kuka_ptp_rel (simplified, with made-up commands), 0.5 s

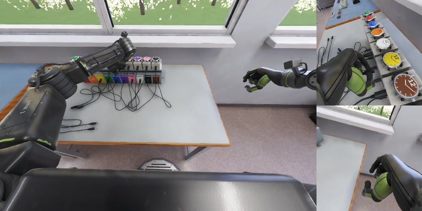R joints 96 92 -96 108 91 -42 32, 470 -403 193, 14 40 -90, 98 -17 8, 12, tips 17 27 106, 17 67 108, 7 43 74, -10 41 66, -21 39 59. L joints 82 25 -83 70 42 -104 141, 640 254 140, 39 1 -92, 8 -100 3, 2, tips 17 -34 106, 19 -56 108, 7 -45 63, -10 -43 56, -22 -42 50. Torso joints 451. Base. Head 1 56. Camera 95 0 558, 56 1 -83, 2 -100 0

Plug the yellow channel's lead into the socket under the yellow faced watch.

R: PTP_REL {A1 -0.02, A2 -0.13, A3 -0.02, A4 -0.13, A5 0.00, A6 0.01, A7 0.01}
R: GRIP(12.6)
L: PTP_REL {A1 0.08, A2 -0.60, A3 0.01, A4 -1.50, A5 -0.15, A6 0.62, A7 -0.67}
L: GRIP(0.0)
L: SET_thumb({thumb_x 0.8, thumb_y -2.8, thumb_z -1.7})
L: SET_index({index_x 0.8, index_y 3.6, index_z -3.3})
